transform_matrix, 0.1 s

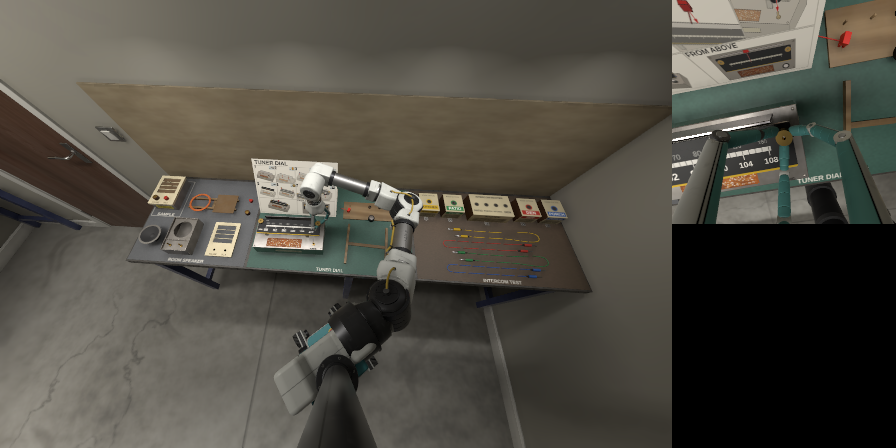R 503 -260 115, 0 0 -100, -98 -19 0, 18, tips 0 -15 198, 14 7 199, -13 8 199. Base. Head -35 62. Camera 36 -46 1080, 38 -26 -89, -57 -82 0
matrix: 0.191 -0.981 -0.003 0.503 -0.981 -0.191 0.004 -0.260 -0.005 0.002 -1.000 0.115; gripper: 0.018; thumb: 0.000 -0.015 0.198; index: 0.014 0.007 0.199; middle: -0.013 0.008 0.199
base: 0.000 0.000 0.000
head: -0.606 1.084

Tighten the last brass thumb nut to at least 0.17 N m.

matrix: 0.105 -0.994 -0.003 0.503 -0.994 -0.105 0.006 -0.259 -0.006 0.002 -1.000 0.115; gripper: 0.030; thumb: 0.000 0.013 0.187; index: -0.024 -0.010 0.181; middle: 0.018 -0.017 0.181
head: -0.603 1.085
